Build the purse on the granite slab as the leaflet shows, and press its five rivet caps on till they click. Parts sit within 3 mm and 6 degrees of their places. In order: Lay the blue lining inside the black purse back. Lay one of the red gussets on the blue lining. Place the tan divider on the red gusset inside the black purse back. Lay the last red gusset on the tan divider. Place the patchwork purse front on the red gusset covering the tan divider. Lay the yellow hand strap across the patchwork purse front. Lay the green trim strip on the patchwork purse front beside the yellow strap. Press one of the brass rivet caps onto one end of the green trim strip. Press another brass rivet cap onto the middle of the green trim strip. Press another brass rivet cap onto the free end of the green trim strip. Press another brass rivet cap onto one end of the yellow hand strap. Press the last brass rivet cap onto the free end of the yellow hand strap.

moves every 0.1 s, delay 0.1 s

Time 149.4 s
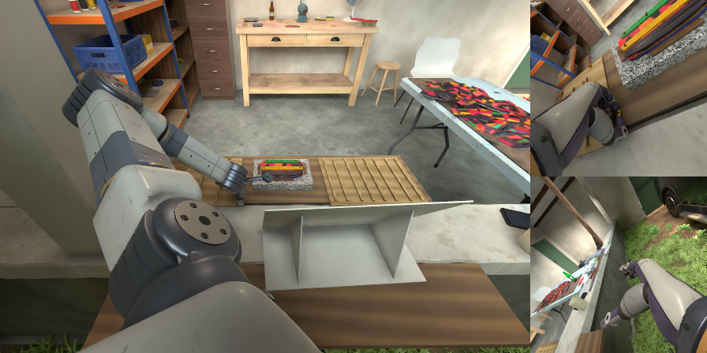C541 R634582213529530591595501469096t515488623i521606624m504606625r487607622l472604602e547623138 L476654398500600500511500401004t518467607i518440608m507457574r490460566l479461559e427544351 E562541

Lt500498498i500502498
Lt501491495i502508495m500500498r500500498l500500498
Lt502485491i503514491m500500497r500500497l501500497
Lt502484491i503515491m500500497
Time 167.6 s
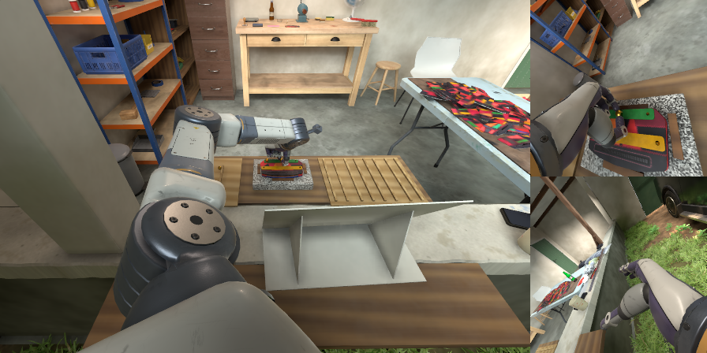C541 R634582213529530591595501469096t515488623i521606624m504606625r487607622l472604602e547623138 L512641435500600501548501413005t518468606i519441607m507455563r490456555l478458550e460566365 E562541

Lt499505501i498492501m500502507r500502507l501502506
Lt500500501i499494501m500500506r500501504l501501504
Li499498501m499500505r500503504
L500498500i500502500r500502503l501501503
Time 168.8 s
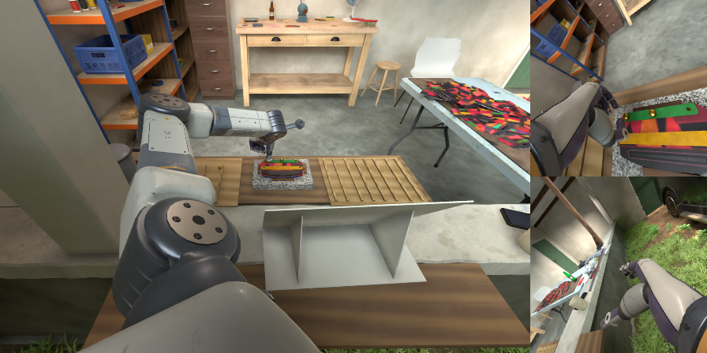C541 R634582213529530591595501469096t515488623i521606624m504606625r487607622l472604602e547623138 L495635435500600501535501406011t518471606i517434608m506457574r490460566l479461560e446558361 E562541

L444514501499514500500
L444514501500514500500e473481485
L443514502500514500500e478484486
L446514502500514500500e483489489
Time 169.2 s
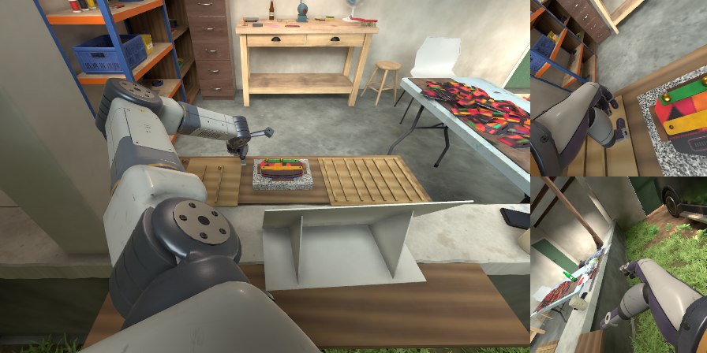C541 R634582213529530591595501469096t515488623i521606624m504606625r487607622l472604602e547623138 L473640435500600500516500401011t518471606i517434608m506457574r490460566l479461560e434549356 E562541

L450513502500512500500
L458511501500510499500
L469508501500507500500
L481505501500505500500
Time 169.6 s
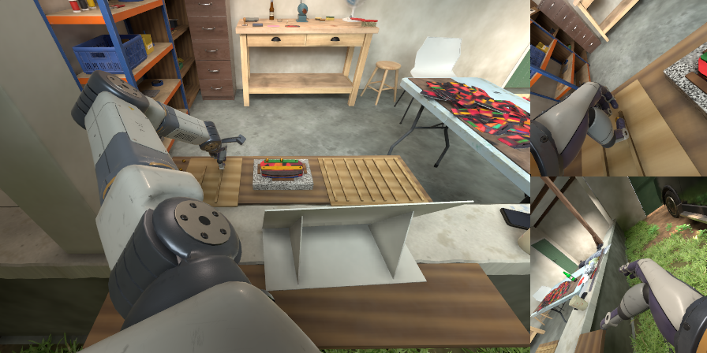C541 R634582213529530591595501469096t515488623i521606624m504606625r487607622l472604602e547623138 L454645436500600500501500400011t518471606i517434608m506457574r490460566l479461560e429546352 E562541

L491502501
L496501500500501500500
hold
L500500500
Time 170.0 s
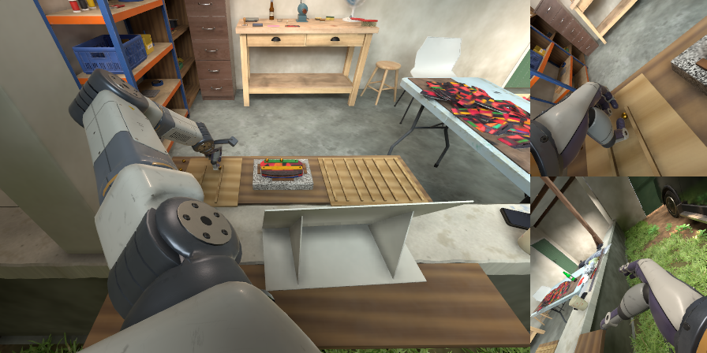C541 R634582213529530591595501469096t515488623i521606624m504606625r487607622l472604602e547623138 L451646436500600500497500400011t518471606i517434608m506457574r490460566l479461560e429545352 E562541

hold
hold
hold
L500506500
L500512500
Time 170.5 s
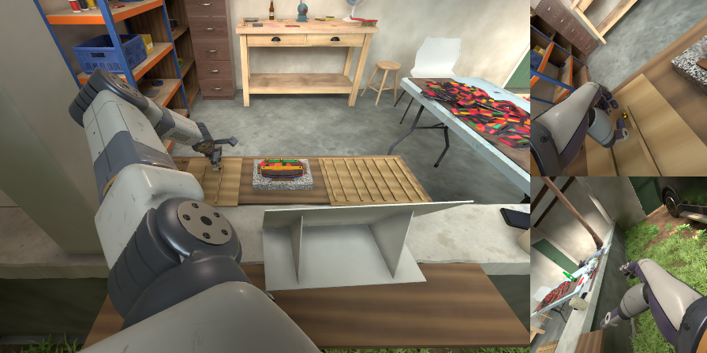C541 R634582213529530591595501469096t515488623i521606624m504606625r487607622l472604602e547623138 L451646436500600500498500400011t518471606i517434608m506457574r490460566l479461560e429545352 E562541

L500515500
L500513501
L499507501
hold
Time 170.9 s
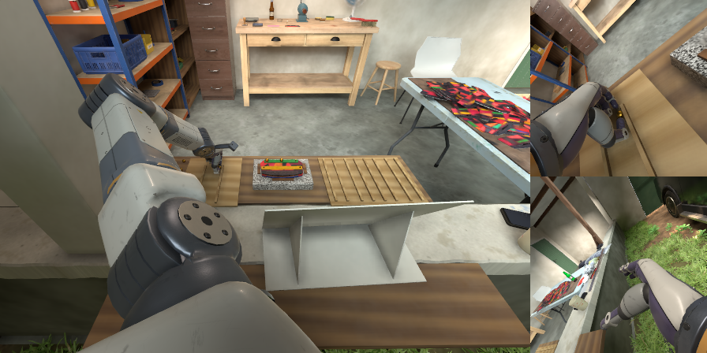C541 R634582213529530591595501469096t515488623i521606624m504606625r487607622l472604602e547623138 L450651436500600500498500400011t518471606i517434608m506457574r490460566l479461560e431547353 E562541

hold
Lt500495500i501505500
hold
hold
Li500505500
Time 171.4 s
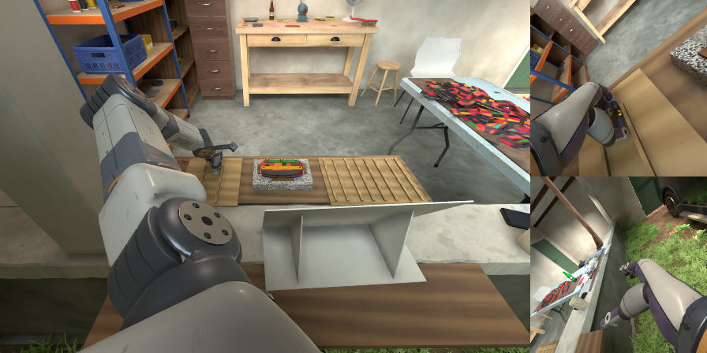C541 R634582213529530591595501469096t515488623i521606624m504606625r487607622l472604602e547623138 L450652436500600500498500400006t518468607i518438608m506457574r490460566l479461560e431548354 E562541

Lt500499500i500505500
Lt500499500i500505500
Lt500500499i500502499
Lt501493495i502507495m500499498r500500498l500500498
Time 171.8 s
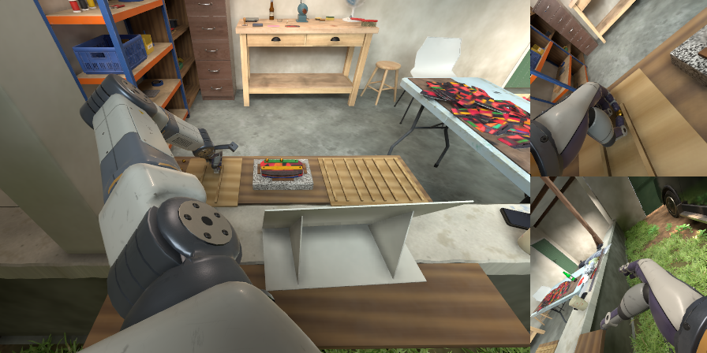C541 R634582213529530591595501469096t515488623i521606624m504606625r487607622l472604602e547623138 L450651436500600500498500400002t518467607i518442608m506457574r490460566l479461560e431548354 E562541

Lt502487492i503512492m500500497r500500497
Lt502485492i503513492m500500497l501500497
Lt502485492i501515491m500500497r500500497
Lt503484492m500500497r500500497l501499497
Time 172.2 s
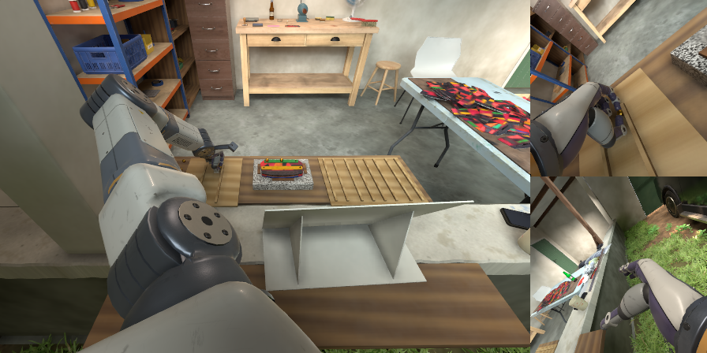C541 R634582213529530591595501469096t515488623i521606624m504606625r487607622l472604602e547623138 L450651436500600500498500400001t517465605i522443607m506457571r490460563l479461558e431548354 E562541

Lm500500497
Lt503484491i503515491m500500497r500500497l500500498
Li502516490m500500497l500500498
Lt503483490m500500497r500499497l500500498
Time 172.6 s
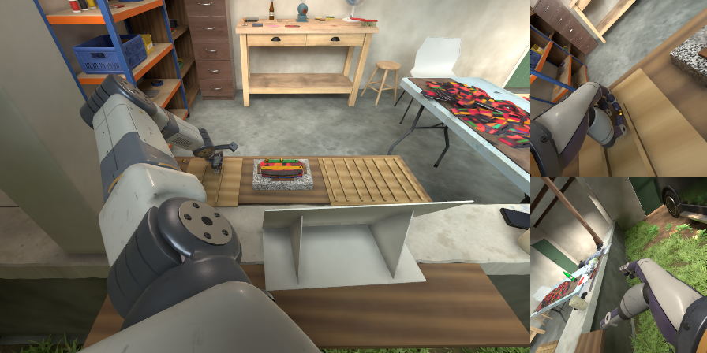C541 R634582213529530591595501469096t515488623i521606624m504606625r487607622l472604602e547623138 L450651436500600500498500400000t517465606i519443608m506457567r490460560l479460555e431548354 E562541

L501496500i504516489m500500497l500499498
L501488500i503517489m500499498l500499498
L509481500500503500500r499499498
L521477499500506500500m500499499l500499499
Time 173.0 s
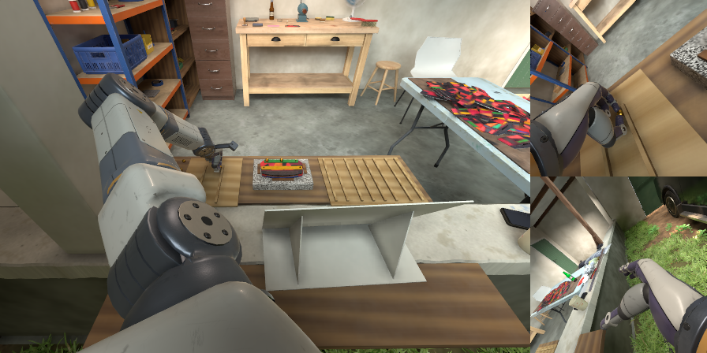C541 R634582213529530591595501469096t515488623i521606624m504606625r487607622l472604602e547623138 L451650436500600500498500400000t518465606i518443608m506456564r491459558l479459552e430547353 E562541

L537478499500510500500
L549482499500512500500t502482489r500498499
L556486499500514500500
L558487499500515500500
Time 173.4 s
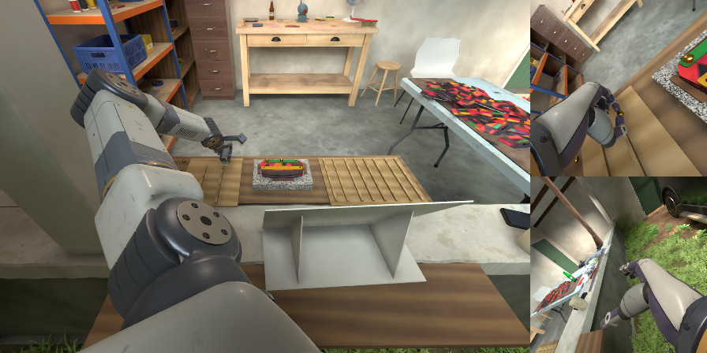C541 R634582213529530591595501469096t515488623i521606624m504606625r487607622l472604602e547623138 L463641436500600500486500401001t518465606i519443608m506455563r490458556l478459551e429545352 E562541

L558487499500515500500
L558487499500515500500
L558489499500515499500
L558491500500516499500
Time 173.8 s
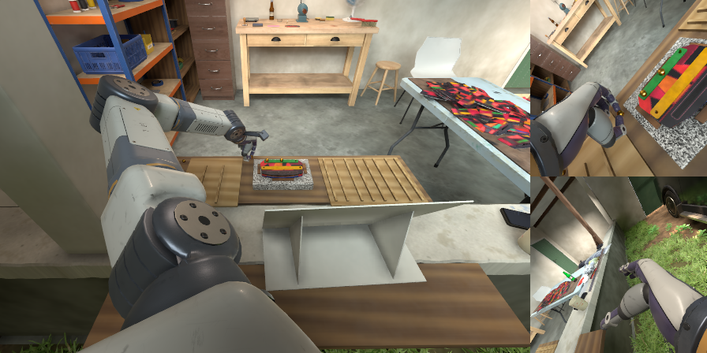C541 R634582213529530591595501469096t515488623i521606624m504606625r487607622l472604602e547623138 L485636436500600500467500406001t517465606i519443608m506455563r490457556l478458551e433549355 E562541

L559494500500516500500
L558498499500515500500
L556500499500514500500
L551502499500513500500
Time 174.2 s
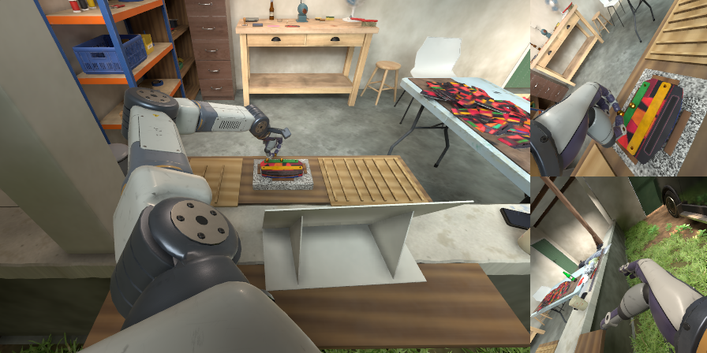C541 R634582213529530591595501469096t515488623i521606624m504606625r487607622l472604602e547623138 L508634436500600500448500415001t517465606i519443608m506455563r490457556l478458551e442555360 E562541

L540502499500510500500
L528502499500507499500
L516501500500504499500
hold
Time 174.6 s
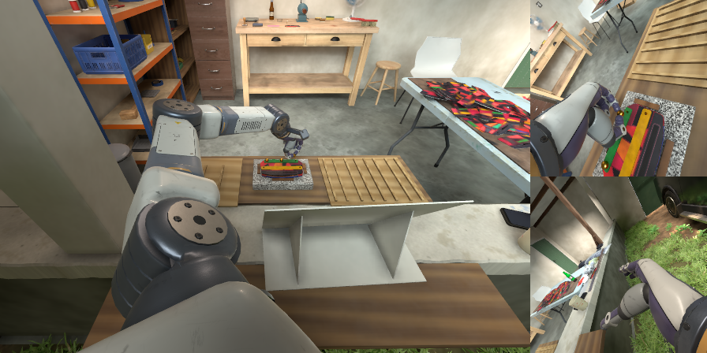C541 R634582213529530591595501469096t515488623i521606624m504606625r487607622l472604602e547623138 L525635435500600500436500423001t517465606i519443608m506455563r490457556l478458551e452562363 E562541

L502500500501501500500
hold
hold
L500500500
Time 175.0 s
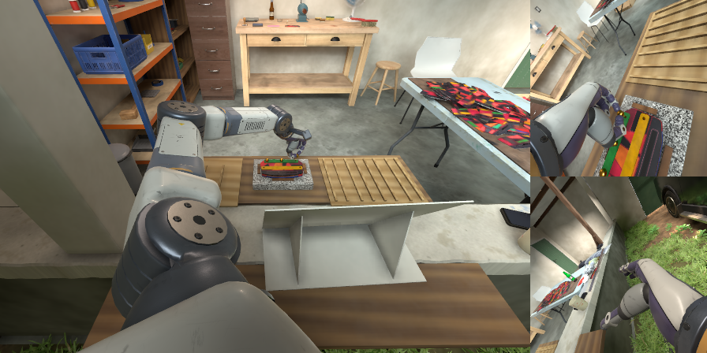C541 R634582213529530591595501469096t515488623i521606624m504606625r487607622l472604602e547623138 L527635436500600500434500425001t517465606i519443608m506455563r490457556l478458551e453562363 E562541

hold
hold
Lt504482490i503517488
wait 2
L499504502t503480487i504519485
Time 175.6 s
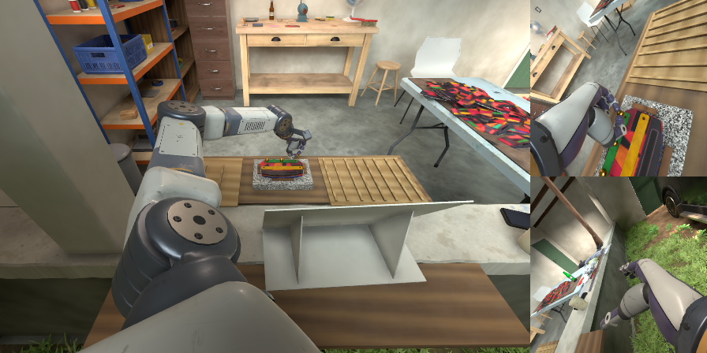C541 R634582213529530591595501469096t515488623i521606624m504606625r487607622l472604602e547623138 L527635436500600500434501425001t518465606i519443608m506455563r490457556l478458551e453562363 E562541

L498508503501500499500t503479487
L498510502
L498509501501500499500
L500507500
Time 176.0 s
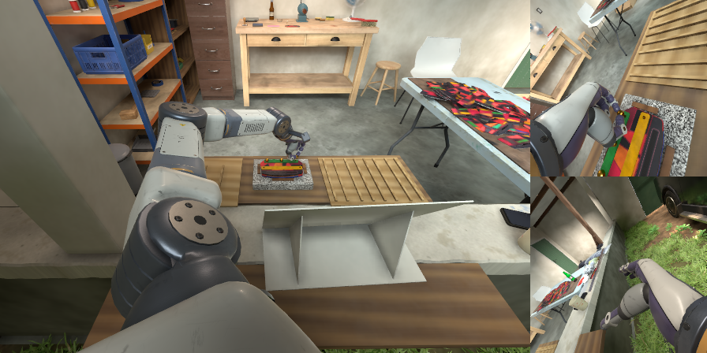C541 R634582213529530591595501469096t515488623i521606624m504606625r487607622l472604602e547623138 L526637436501600501434502425001t518465606i519443608m506455563r490457556l478458551e453563363 E562541

L500507500
L500506500
L500506500
L500506500
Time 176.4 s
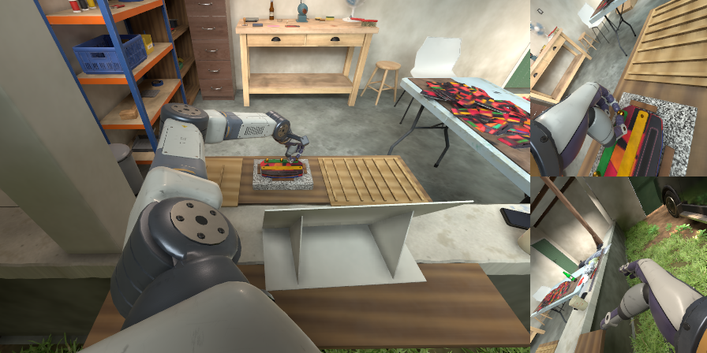C541 R634582213529530591595501469096t515488623i521606624m504606625r487607622l472604602e547623138 L526640436502600502434502425001t518465606i519443608m506455563r490457556l478458551e454564363 E562541

L500507500
L500509500
L500510500
L500510500
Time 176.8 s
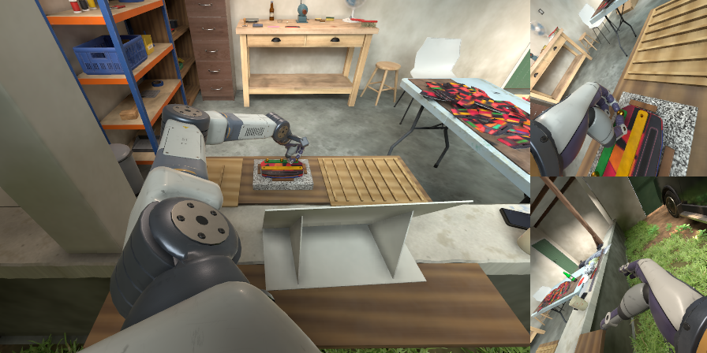C541 R634582213529529591595501469096t515488623i521606624m504606625r487607622l472604602e547623138 L526640437502600502434503425001t518465606i519443608m506455563r490457556l478458551e455565364 E562541

hold
hold
L500506500
L500503500t502484492i503516490
L500501500t501495498i501506497
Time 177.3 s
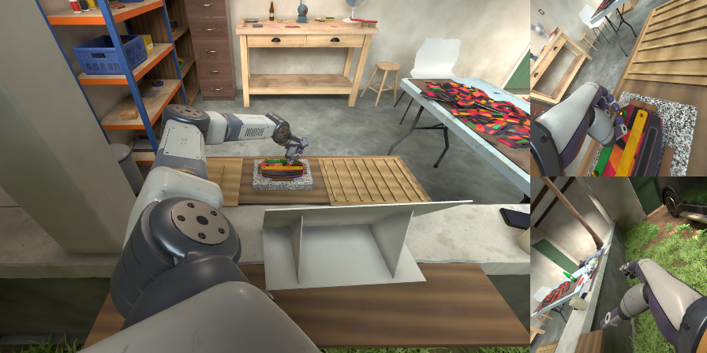C541 R634582213529529591595501469096t515488623i521606624m504606625r487607622l472604602e547623138 L526640437502600502434503425001t518465606i519443608m506455563r490457556l478458551e455565364 E562541

L500500500t500501500i500499500
Lt500504501i499497500
Lt500506501i499495500
Lt499507500i499492500m500501505r500502504l500501501
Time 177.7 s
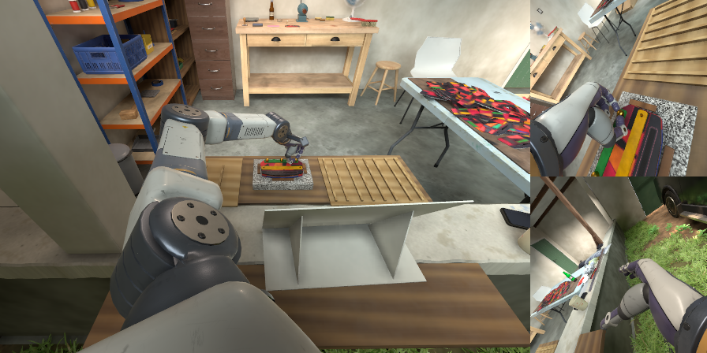C541 R634582213529530591595501469096t515488623i521606624m504606625r487607622l472604602e547623138 L526640436502600502434502425005t518468607i518441608m506455563r490457556l478458551e454564363 E562541

Lt499503500i499494500m500502507l500502505
Lm500501509r500502507l500501504
L500495500t500499500m500500506r500500504l500501503
L500486500m500499504r500500502l500500502
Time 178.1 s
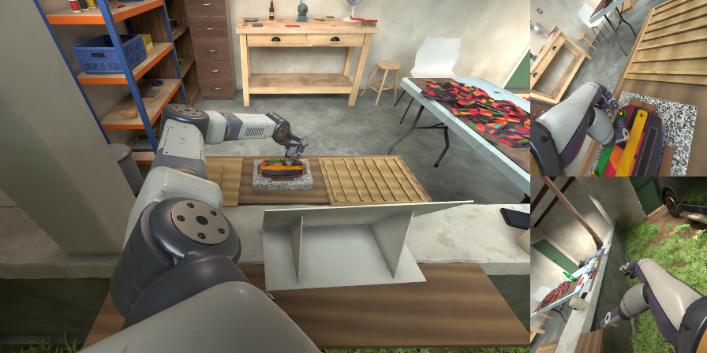C541 R634582213529530591595501469096t515488623i521606624m504606625r487607622l472604602e547623138 L526640436502600502434502425011t518472607i517434608m506457571r490459561l478460555e454564363 E562541

L500475500i500501500r500500502
L500465500l501500502
L500465500m500500501r500500502
L500471500r500500502l501500502
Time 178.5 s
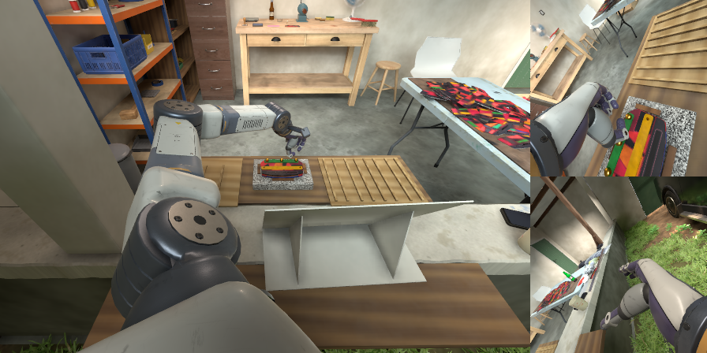C541 R634582213529530591595501469096t515488623i521606624m504606625r487607622l472604602e547623138 L526630437502600502434503425011t518472607i517435608m506456573r490459564l478460557e452562363 E562541

L500483500
Lr500501501
L500499500r500501501l500501501
hold
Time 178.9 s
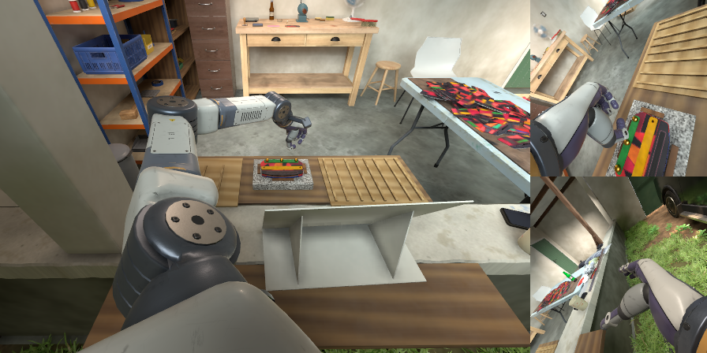C541 R634582213529530591595501469096t515488623i521606624m504606625r487607622l472604602e547623138 L526624436502600502434502425011t518471606i517435608m506457574r490460566l479461559e450559363 E562541

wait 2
B499500500
B492504500
B483509500
B478511500
B484508500
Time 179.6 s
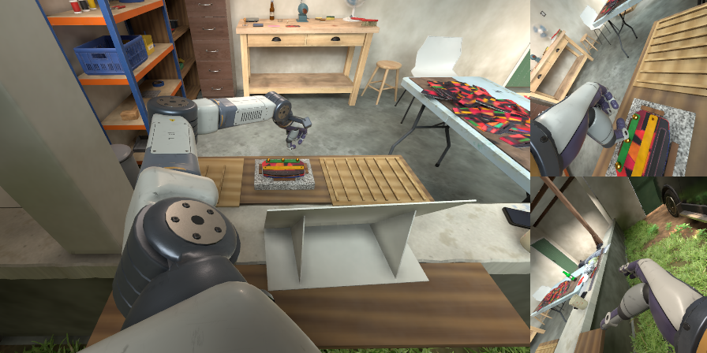C541 R634582213529530591595501469096t515488623i521606624m504606625r487607622l472604602e546623138 L525624436501600502434502425011t518471606i517435608m506457574r490460566l479461560e449559363 E562541

hold
hold
hold
hold
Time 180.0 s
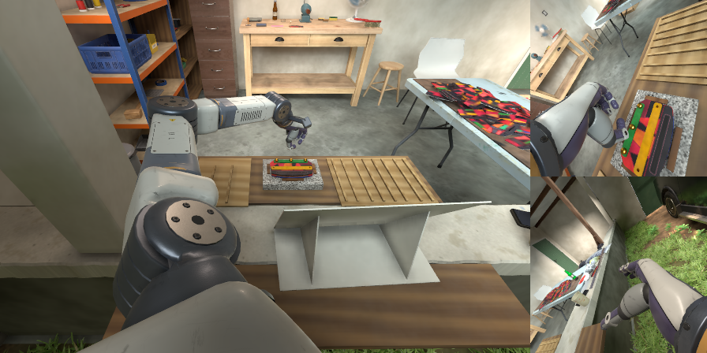C541 R634582213530530591595501469096t515488623i521606624m504606625r487607622l472604602e547623138 L526624436502600502434502425011t518471606i517435608m506457574r490460566l479461560e450559363 E563541

hold
hold
hold
L500500500
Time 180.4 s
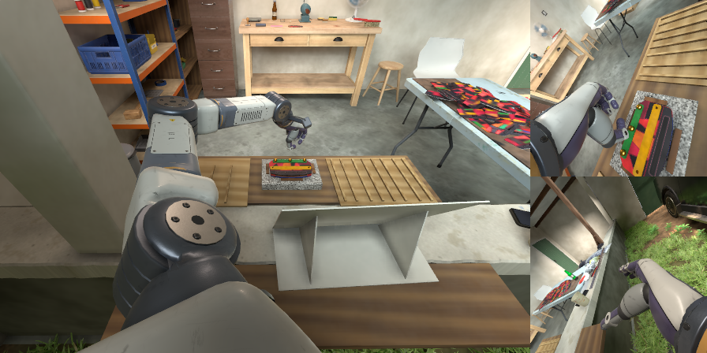C541 R634582213529530591595501469096t515488623i521606624m504606625r487607622l472604602e548623138 L526624436502600502434502425011t518471606i517435608m506457574r490460566l479461560e451560363 E562541

L491500500500497500500
L481500500500494500500
L466501500500490500500
L455502500499487500500
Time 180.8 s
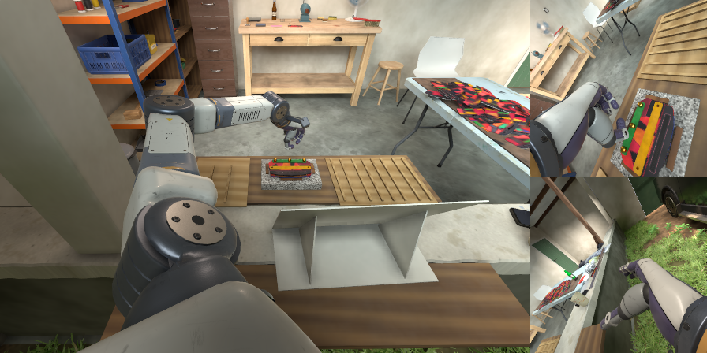C541 R634582213529530591595501469096t515488623i521606624m504606625r487607622l472604602e547623138 L523624436501600502437502422011t518471606i517435608m506457574r490460566l479461560e448558362 E562541

L446503500499484500500
L442504500499482500500
L440506499500481500500
L440508500500482500500
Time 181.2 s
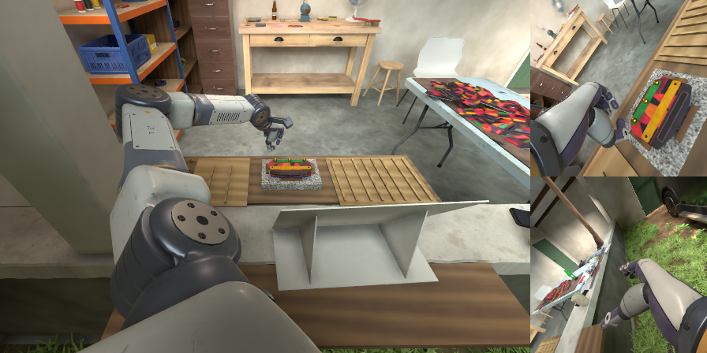C541 R634582213529530591595501469096t515488623i521606624m504606625r487607622l472604602e547623138 L503625436501600501454502411011t518471606i517435608m506457574r490460566l479461560e437551357 E562541

L441509500499482500500
L440510500499482500500
L440512500499482501500
L441514500499482501500e490491492
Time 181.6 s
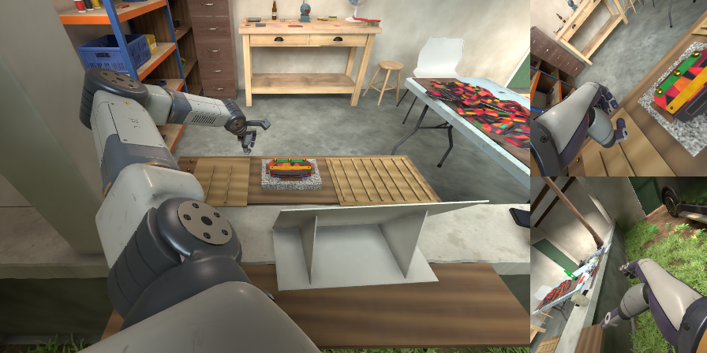C541 R634582213529530591595501469096t515488623i521606624m504606625r487607622l472604602e547623138 L480628436501600501477501403011t518471606i517435608m506457574r490460566l479461560e429543352 E562541

L441515500499482501500e491495493
L442516500500482500500
L442517500500482500500
L442519500500482500500
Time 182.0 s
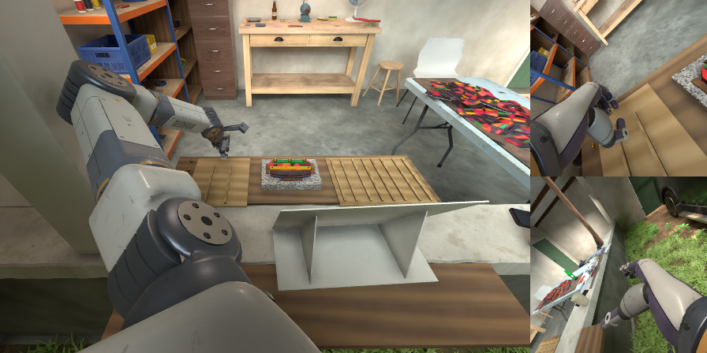C541 R634582213529530591595501469096t515488623i521606624m504606625r487607622l472604602e547623138 L457634436501600500501500400011t518471606i517435608m506457574r490460566l479461560e426541349 E562541

L444520500500483501500
L444521500499483501500
L448520500499484501500
L454518500500486501500
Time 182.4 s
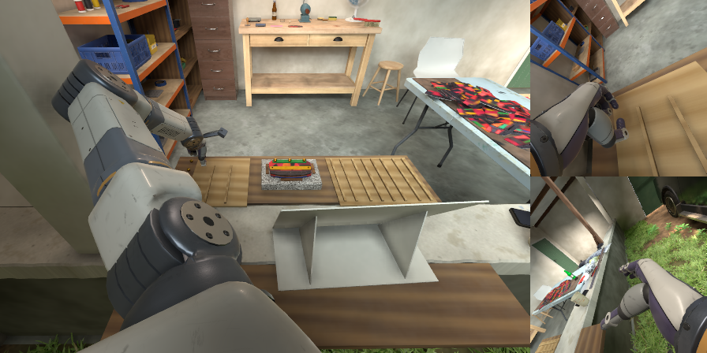C541 R634582213529530591595501469096t515488623i521606624m504606625r487607622l472604602e547623138 L435642435500600500525500403011t518471606i517435608m506457574r490460566l479461560e426541350 E562541

L467514500500490501500
L480508501500493500500
L490504500
L496502500
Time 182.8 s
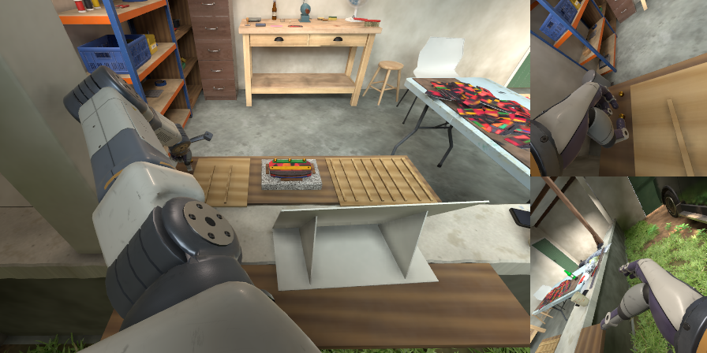C541 R634582213529530591595501469096t515488623i521606624m504606625r487607622l472604602e547623138 L421648435500600500539499408011t518471606i517435608m506457574r490460566l479461560e428544351 E562541

L498501500
hold
hold
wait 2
L499506500
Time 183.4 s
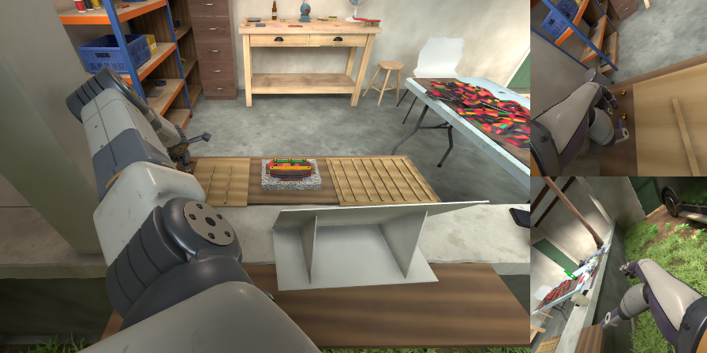C541 R634582213529530591595501469096t515488623i521606624m504606625r487607622l472604602e547623138 L419648435500600500540499408011t518471606i517435608m506457574r490460566l479461560e429544352 E562541

L499511499
L499514499
L500513500
hold
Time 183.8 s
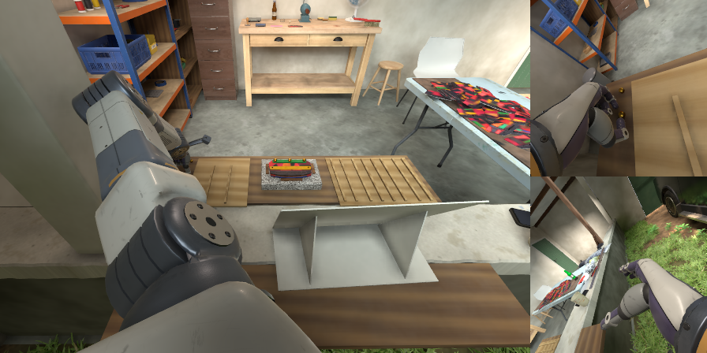C541 R634582213529530591595501469096t515488623i521606624m504606625r487607622l472604602e547623138 L419652435500600499540499408011t518471606i517435608m506457574r490460566l479461560e430546353 E562541

L500503500
hold
Lt500495500i501505500
hold
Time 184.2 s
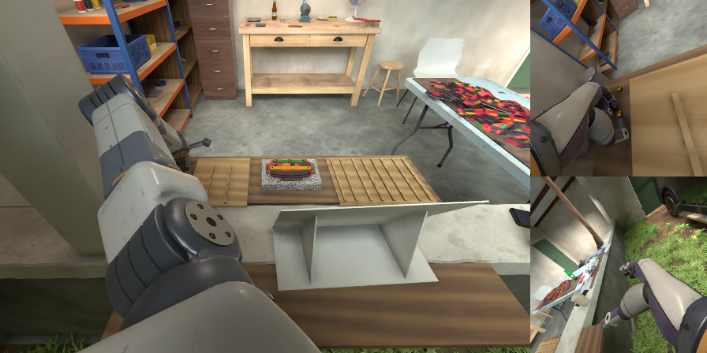C541 R634582213529530591595501469096t515488623i521606624m504606625r487607622l472604602e547623138 L419654435500600500540500408011t518471606i517435608m506457574r490460566l479461560e431548354 E562541

Li501505500
Li500505500
Li500505500
Li500501500
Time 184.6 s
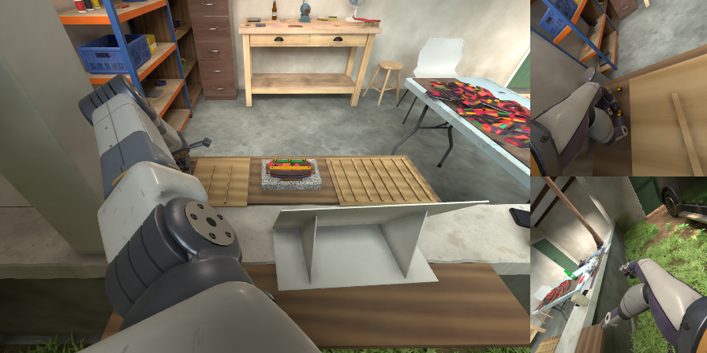C541 R634582213529530591595501469096t515488623i521606624m504606625r487607622l472604602e547623138 L419654435500600500540500408003t518467607i518441608m506457574r490460566l479461560e431548354 E562541

Lt500496497i501505497m500500499r500500499l500499499
Lt501488493i502511492m500500497r500500497l501500498
Lt502484490i504516489l501500497
Li503515490m500500497r500500497l501500497
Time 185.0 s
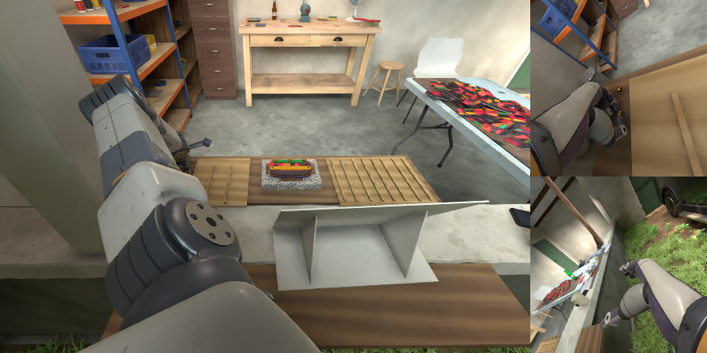C541 R634582213529530591595501469096t515488623i521606624m504606625r487607622l472604602e547623138 L419654435500600499540499408001t518466605i518443607m506456572r490460564l479461558e431548354 E562541

Lt502483491i504517490m500500497r500500497
Lm500500497r500500497l500500498
Lt502486493i503515492m500500497r500500497l500500498
Lt502487493i503513492m500500497r500500497l500499498
